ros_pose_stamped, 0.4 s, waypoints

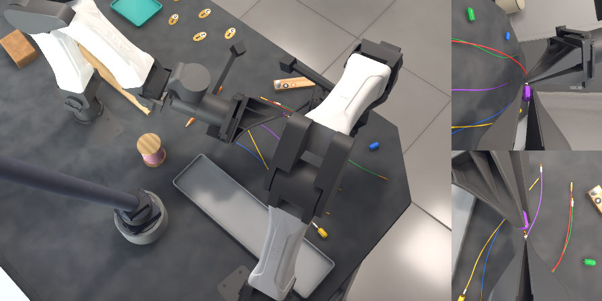R 342 -75 119, -29 41 -87, 84 55 -2, 2. L 324 -46 122, 50 -80 -33, -19 -47 86, 11. Camera -44 -473 1073, 22 40 -89, 77 -64 -9
right_pose: {position: {x: 0.3419, y: -0.0752, z: 0.1186}, orientation: {x: -0.461, y: -0.849, z: -0.114, w: 0.231}}
right_gripper: {position: 0.0021}
left_pose: {position: {x: 0.3236, y: -0.0457, z: 0.1215}, orientation: {x: 0.813, y: 0.056, z: 0.275, w: 0.510}}
left_gripper: {position: 0.0108}

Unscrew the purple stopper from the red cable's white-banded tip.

right_pose: {position: {x: 0.3419, y: -0.0751, z: 0.1187}, orientation: {x: -0.461, y: -0.849, z: -0.114, w: 0.231}}
right_gripper: {position: 0.0000}
left_pose: {position: {x: 0.3236, y: -0.0456, z: 0.1215}, orientation: {x: 0.810, y: 0.073, z: 0.264, w: 0.518}}
left_gripper: {position: 0.0081}
